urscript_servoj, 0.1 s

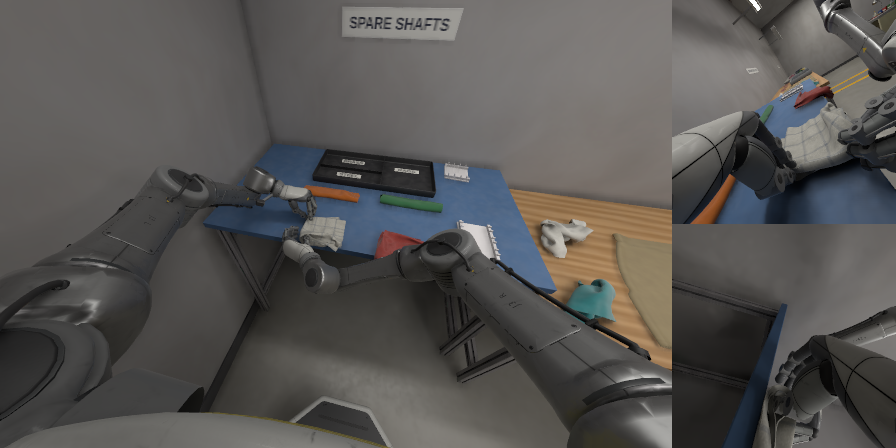R joints 69 3 -114 67 -38 -53 66, 622 253 24, 95 10 -31, -4 98 17, 18, tips 16 34 134, 25 69 135, 6 68 135, -11 68 132. L joints 68 44 -116 43 15 62 62, 726 247 26, 0 -36 -93, -23 91 -35, 0, tips 16 -37 133, 25 -50 134, 6 -50 135, -11 -51 131. Torso joints 835. Base. Head 12 46. Camera 136 20 634, 68 14 -72, 21 -98 0
servoj([1.2096, 0.0477, -1.9921, 1.1773, -0.6679, -0.9194, 1.1549]) # right
rq_move(211) # right
set_thumb([0.016, 0.034, 0.134]) # right
set_index([0.025, 0.069, 0.135]) # right
set_middle([0.006, 0.068, 0.135]) # right
set_ring([-0.011, 0.068, 0.132]) # right
servoj([1.1823, 0.7744, -2.0196, 0.7456, 0.2702, 1.0813, 1.0837]) # left
rq_move(255) # left
set_thumb([0.016, -0.037, 0.133]) # left
set_index([0.025, -0.050, 0.134]) # left
set_middle([0.006, -0.050, 0.135]) # left
set_ring([-0.011, -0.051, 0.131]) # left
set_torso([0.835])
set_base([0.000, 0.000, 0.0000])
set_head([0.2094, 0.8018])

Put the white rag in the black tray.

servoj([1.2014, 0.0488, -1.9796, 1.1704, -0.6764, -0.9169, 1.1809]) # right
rq_move(230) # right
set_thumb([0.017, 0.038, 0.134]) # right
set_index([0.025, 0.065, 0.135]) # right
set_middle([0.006, 0.063, 0.135]) # right
set_ring([-0.011, 0.062, 0.132]) # right
rq_move(254) # left
set_thumb([0.020, -0.073, 0.116]) # left
set_index([0.018, -0.030, 0.123]) # left
set_middle([0.006, -0.040, 0.128]) # left
set_ring([-0.011, -0.052, 0.131]) # left
set_base([0.000, 0.000, 0.0002])
